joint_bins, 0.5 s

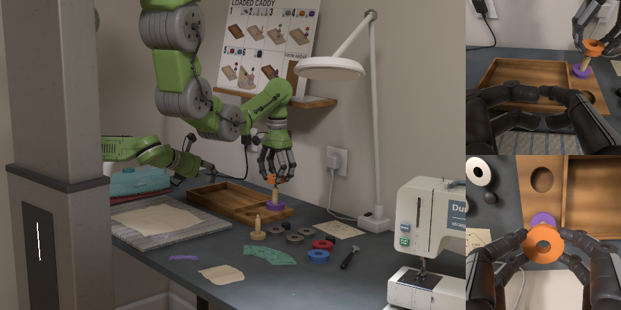R joints -12 12 36 54 134 128 65, 563 -93 120, 1 0 -100, 14 99 1, 37, tips 19 -26 146, 18 27 146, -18 25 146, -18 -26 146. L joints -49 -34 14 110 109 58 -39, 428 40 129, 89 -8 -44, -9 -100 0, 0, tips 0 0 147, 18 -11 108, -18 -11 108, -18 11 108. Torso joints 751. Base. Camera -906 -1354 665, 69 68 -24, 70 -71 0

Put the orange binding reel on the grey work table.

139 101 151 144 115 148 104 46 128 127 128 128 130 129 128 130 128 128 127 128 127 128 128 128 128 129 128 0 128 128 128 128 128 128 128 128 128 128 128 128 128 128 128 128
